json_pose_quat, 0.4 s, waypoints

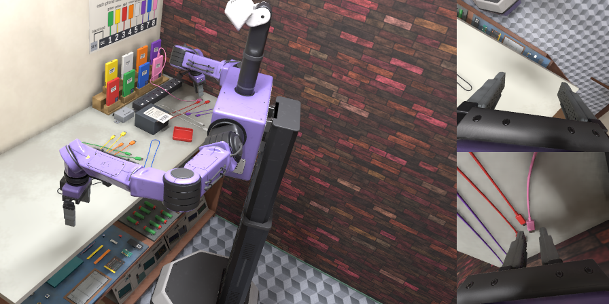R 289 -696 52, -22 -17 -96, 66 -75 -1, 25. L 450 420 200, 0 0 -100, 0 100 0, 94. Base. Camera 32 1331 1215, 1 -80 -59, -97 -15 18
{"right": {"position": [0.289, -0.696, 0.052], "rotation": [0.043, 0.927, 0.348, -0.135], "gripper": 0.025}, "left": {"position": [0.450, 0.420, 0.200], "rotation": [0.000, 0.000, 1.000, 0.000], "gripper": 0.094}, "base": [0.000, 0.000, 0.000]}

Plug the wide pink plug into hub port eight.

{"right": {"position": [0.288, -0.693, 0.035], "rotation": [0.090, 0.907, 0.304, -0.276]}, "left": {"position": [0.450, 0.420, 0.199]}}
